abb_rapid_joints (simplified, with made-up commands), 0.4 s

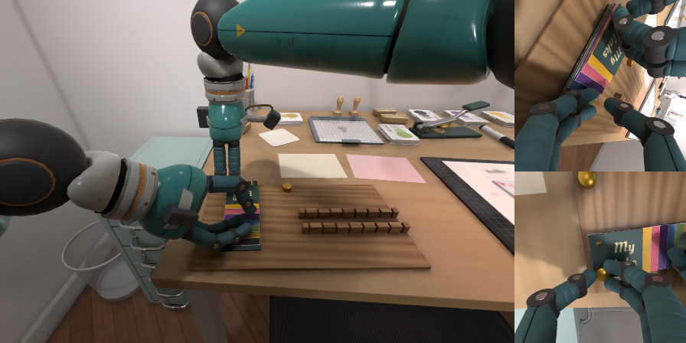R joints 78 10 -55 57 -123 91 59, 524 39 44, 0 0 -100, -100 5 0, 7, tips 0 -13 145, 12 12 146, -12 12 146. L joints 26 32 -34 115 -137 55 -5, 424 16 43, 39 -66 -65, 42 -50 76, 8, tips 0 13 145, 12 -12 147, -12 -12 147. Torso joints 461. Base. Head -1 35. Camera 195 -2 285, 82 -1 -57, -2 -100 0
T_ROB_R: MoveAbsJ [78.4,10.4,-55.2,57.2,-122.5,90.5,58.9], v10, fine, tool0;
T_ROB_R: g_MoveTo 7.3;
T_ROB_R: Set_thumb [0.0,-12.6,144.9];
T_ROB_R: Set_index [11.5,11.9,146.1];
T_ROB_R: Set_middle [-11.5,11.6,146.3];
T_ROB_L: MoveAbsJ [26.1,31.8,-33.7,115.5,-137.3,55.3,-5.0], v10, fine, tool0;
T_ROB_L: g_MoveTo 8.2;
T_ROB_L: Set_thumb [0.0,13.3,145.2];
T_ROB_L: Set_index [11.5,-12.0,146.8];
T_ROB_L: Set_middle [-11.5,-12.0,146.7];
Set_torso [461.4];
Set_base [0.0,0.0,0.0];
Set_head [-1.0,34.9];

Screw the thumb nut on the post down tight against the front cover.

T_ROB_R: MoveAbsJ [74.8,8.3,-48.0,58.1,-130.4,94.2,106.9], v80, fine, tool0;
T_ROB_R: g_MoveTo 0.0;
T_ROB_R: Set_thumb [0.0,-3.3,140.9];
T_ROB_R: Set_index [11.5,5.0,143.4];
T_ROB_R: Set_middle [-11.5,3.9,143.4];
T_ROB_L: MoveAbsJ [25.9,31.7,-33.9,114.9,-137.0,54.8,-5.5], v10, fine, tool0;
T_ROB_L: g_MoveTo 11.2;
T_ROB_L: Set_thumb [0.0,13.4,145.0];
T_ROB_L: Set_index [11.5,-17.5,148.2];
T_ROB_L: Set_middle [-11.5,-12.6,146.3];
Set_base [-0.2,-0.2,0.0];
